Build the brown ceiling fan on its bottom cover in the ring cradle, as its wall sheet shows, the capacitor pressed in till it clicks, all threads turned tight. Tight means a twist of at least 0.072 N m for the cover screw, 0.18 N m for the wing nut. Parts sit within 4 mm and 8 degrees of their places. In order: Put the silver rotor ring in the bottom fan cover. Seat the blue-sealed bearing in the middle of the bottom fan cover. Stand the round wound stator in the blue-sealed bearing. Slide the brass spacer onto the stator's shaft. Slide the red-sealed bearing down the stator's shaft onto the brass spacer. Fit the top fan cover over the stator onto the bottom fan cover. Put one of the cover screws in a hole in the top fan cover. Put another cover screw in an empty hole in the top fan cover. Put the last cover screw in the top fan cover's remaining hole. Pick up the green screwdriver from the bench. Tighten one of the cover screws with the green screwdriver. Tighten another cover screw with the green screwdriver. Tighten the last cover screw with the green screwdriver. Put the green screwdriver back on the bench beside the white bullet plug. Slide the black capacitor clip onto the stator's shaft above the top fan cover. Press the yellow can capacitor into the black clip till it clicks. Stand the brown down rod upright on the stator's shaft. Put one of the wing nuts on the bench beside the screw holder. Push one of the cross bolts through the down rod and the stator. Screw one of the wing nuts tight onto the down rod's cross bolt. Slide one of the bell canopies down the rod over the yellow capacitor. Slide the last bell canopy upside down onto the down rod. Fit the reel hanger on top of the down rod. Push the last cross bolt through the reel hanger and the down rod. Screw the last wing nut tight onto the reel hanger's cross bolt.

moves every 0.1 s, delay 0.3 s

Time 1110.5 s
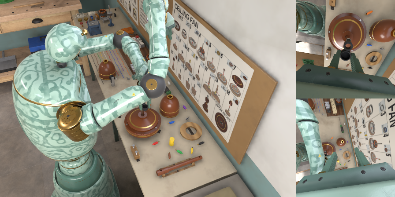C544 R516647493518591538588468535055e502648421 L494727471500600501594500535031e464670536

L498502503
L498503502
L499504500
L499504499
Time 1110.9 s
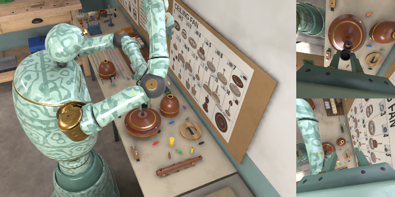C544 R516647493518591538588468535055e502648421 L493728473500600501594500535031e463670537

L500504499
L500504500
L499499500
hold
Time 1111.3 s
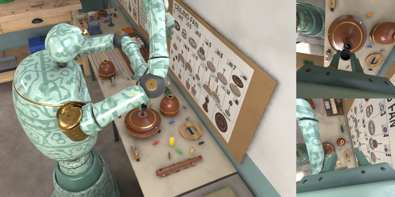C544 R516647493518591538588468535055e502648421 L493730473500600501594500535031e463671538

hold
hold
hold
hold
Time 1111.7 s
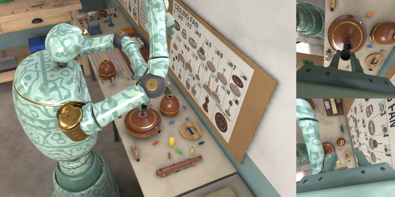C544 R516647493518591538588468535055e502648421 L493730473500600501594500534031e463671538

L501493497501499501500
L503488494
L505489491
L505494490
L503497493
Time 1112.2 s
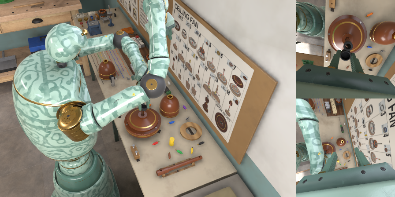C544 R516647493518591538588468535055e502648421 L494728472499600502594500535031e464669536

hold
hold
hold
hold
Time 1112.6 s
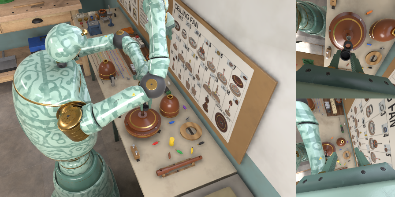C544 R516647493518591538588468535055e502648421 L495726469499600502594500535031e464668533

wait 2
L498502504
L496504508
L495505510
L495504509
L497502505
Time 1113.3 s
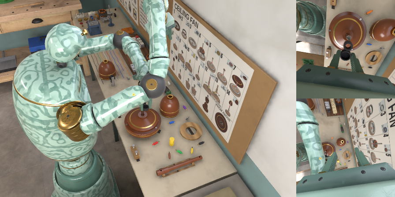C544 R516647493518591538588468535055e502648421 L495726470499600502594500535031e464669533

hold
L499500500
hold
hold
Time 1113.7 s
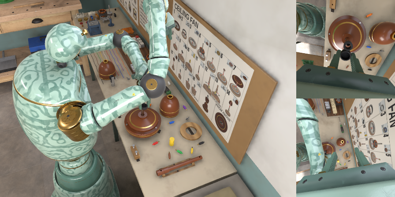C544 R516647493518591538588468535055e502648421 L494728473499600502594500535031e463670537

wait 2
L500500500
L500501500
L499503500
L499503500500501499500
L499503500
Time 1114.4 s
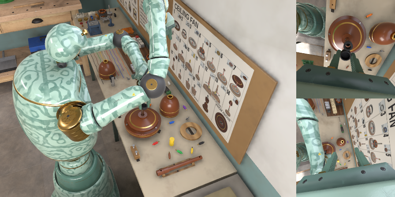C544 R516647493518591538588468535055e502648421 L493728473499600502594500535031e463670537

L500503500
L500503500
L500503500
L499502500
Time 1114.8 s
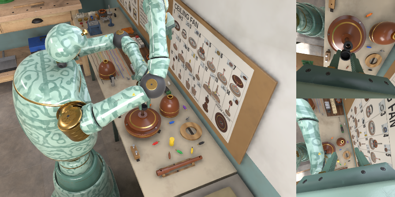C544 R516647493518591538588468535055e502648421 L493730473500600502594500535031e463671537

L499502500
L499503500
L500503499
L500503499
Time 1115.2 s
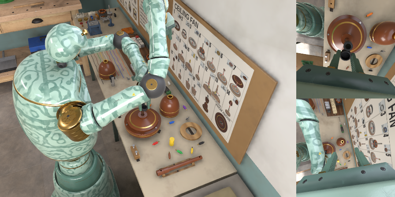C544 R516647493518591538588468535055e502648421 L494731473499600502594500534031e463672537

L499503500
L499502500
hold
hold
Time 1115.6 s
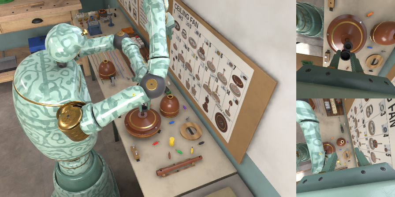C544 R516647493518591538588468535055e502648421 L494733473500600502594500534031e464673537

hold
L500502500
L500504499
L500505499
L500505500
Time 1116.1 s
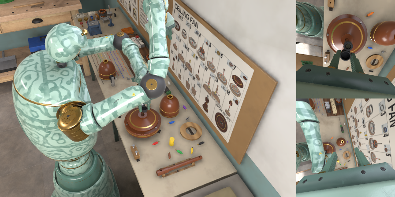C544 R516647493518591538588468535055e502648421 L494733473500600502594500534031e464673537

L500505500
L500505500
L499505499
L499505500
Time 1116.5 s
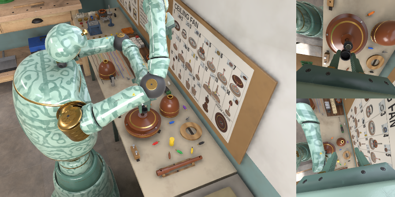C544 R516647493518591538588468535055e502648421 L494735473499600502594500534031e464674537

L500505500
L500505500
L499505499
L499505500
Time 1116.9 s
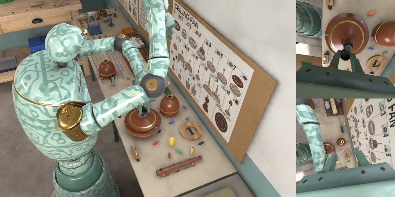C544 R516647493518591538588468535055e502648421 L494738473499600502594500535031e464676537

L500505500
L500506500
L500506499
L499505499
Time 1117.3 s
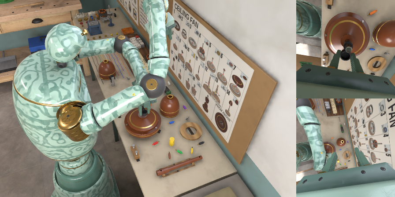C544 R516647493518591538588468535055e502648421 L494740473499600503594500534031e464678537

L500505500
L500505500
L500505500
L499505499
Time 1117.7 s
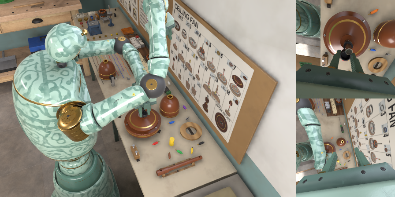C544 R516647493518591538588468535055e502648421 L494742473499600503594500534031e464679537

L499505500
L499505500
L500505500
L500505499
